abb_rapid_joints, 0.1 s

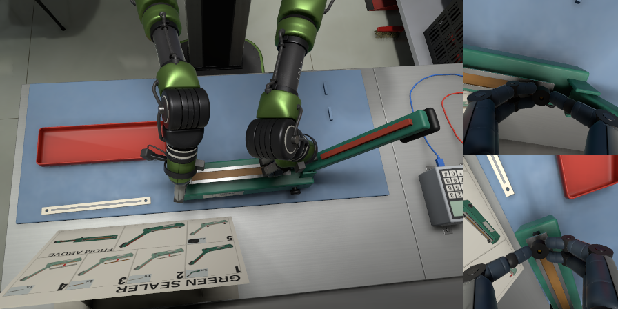R joints -10 22 76 -17 -62 -153, 659 -145 950, -1 0 -100, -97 23 1, 17, tips 0 -20 129, 12 14 131, -12 14 131. L joints -19 41 45 -36 -102 -67, 655 89 949, 0 -2 -100, -12 99 -2, 17, tips 0 20 128, 12 -15 130, -12 -14 130. Torso joints 757. Base. Camera 876 -108 1756, -31 9 -95, 9 99 6
T_ROB_R: MoveAbsJ [-10.3,21.8,76.3,-16.8,-62.3,-153.3], vmax, fine, tool0;
T_ROB_R: g_MoveTo 17.3;
T_ROB_R: Set_thumb [0.0,-20.3,128.8];
T_ROB_R: Set_index [11.5,14.4,130.6];
T_ROB_R: Set_middle [-11.5,13.7,130.5];
T_ROB_L: MoveAbsJ [-18.9,40.8,44.6,-35.6,-101.9,-66.7], vmax, fine, tool0;
T_ROB_L: g_MoveTo 17.2;
T_ROB_L: Set_thumb [0.0,20.0,128.4];
T_ROB_L: Set_index [11.5,-14.7,129.7];
T_ROB_L: Set_middle [-11.5,-14.0,130.2];
Set_torso [756.9];
Set_base [0.0,0.0,0.0];

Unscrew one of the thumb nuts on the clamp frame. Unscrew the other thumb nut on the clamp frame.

T_ROB_R: MoveAbsJ [-8.6,20.7,77.9,-6.9,-58.7,-169.5], vmax, fine, tool0;
T_ROB_R: g_MoveTo 2.7;
T_ROB_R: Set_thumb [0.0,-11.2,124.5];
T_ROB_R: Set_index [11.5,6.8,127.4];
T_ROB_R: Set_middle [-11.5,7.1,127.3];
T_ROB_L: MoveAbsJ [-18.3,45.5,36.0,-31.5,-106.1,-53.7], vmax, fine, tool0;
T_ROB_L: g_MoveTo 2.5;
T_ROB_L: Set_thumb [0.0,11.3,124.5];
T_ROB_L: Set_index [11.5,-8.5,127.6];
T_ROB_L: Set_middle [-11.5,-7.5,127.3];
Set_base [0.1,0.0,0.0];
